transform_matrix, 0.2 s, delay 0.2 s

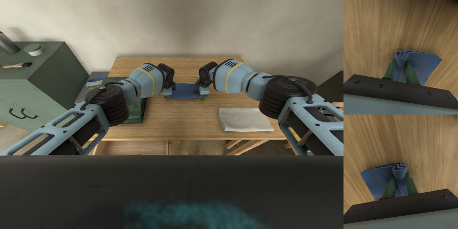R 659 -178 799, 17 -1 -99, -99 -1 -17, 25. L 658 14 799, 21 -9 -97, 98 1 21, 25. Base. Head 0 57. Camera 155 0 1353, 54 0 -84, 0 -100 0
right matrix: 0.012 -0.985 0.171 0.659 -1.000 -0.014 -0.010 -0.178 0.012 -0.171 -0.985 0.799; gripper: 0.025
left matrix: 0.013 0.978 0.210 0.658 0.996 0.005 -0.086 0.014 -0.086 0.211 -0.974 0.799; gripper: 0.025
base: 0.000 0.000 0.000
head: 0.001 1.001

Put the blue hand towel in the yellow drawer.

right matrix: 0.012 -0.985 0.172 0.666 -1.000 -0.015 -0.018 -0.179 0.020 -0.171 -0.985 0.798; gripper: 0.010
left matrix: 0.013 0.977 0.212 0.665 0.996 0.006 -0.088 0.014 -0.087 0.213 -0.973 0.798; gripper: 0.010
